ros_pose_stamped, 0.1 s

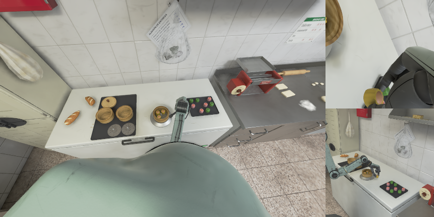R 621 94 109, 28 -37 -89, 79 62 0, 12, tips 20 35 149, 20 80 150, 9 53 82, -13 50 73. Base. Head 26 56. Camera 94 31 847, 50 25 -83, 44 -90 0
pose: {position: {x: 0.6206, y: 0.0942, z: 0.1087}, orientation: {x: 0.424, y: 0.874, z: -0.106, w: 0.213}}
gripper: {position: 0.0120}
thumb: {thumb_x: 0.0200, thumb_y: 0.0351, thumb_z: 0.1487}
index: {index_x: 0.0202, index_y: 0.0799, index_z: 0.1502}
middle: {middle_x: 0.0086, middle_y: 0.0526, middle_z: 0.0818}
ring: {ring_x: -0.0133, ring_y: 0.0496, ring_z: 0.0725}
base: {forward: 0.0000, left: 0.0000, turn_left: 0.000}
head: {pan: 0.454, tilt: 0.975}

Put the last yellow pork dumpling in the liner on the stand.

pose: {position: {x: 0.5970, y: 0.1248, z: 0.1136}, orientation: {x: 0.516, y: 0.823, z: -0.128, w: 0.200}}
gripper: {position: 0.0000}
thumb: {thumb_x: 0.0205, thumb_y: 0.0390, thumb_z: 0.1479}
index: {index_x: 0.0212, index_y: 0.0740, index_z: 0.1492}
middle: {middle_x: 0.0085, middle_y: 0.0526, middle_z: 0.0817}
ring: {ring_x: -0.0133, ring_y: 0.0496, ring_z: 0.0724}
base: {forward: -0.0001, left: 0.0000, turn_left: 0.000}
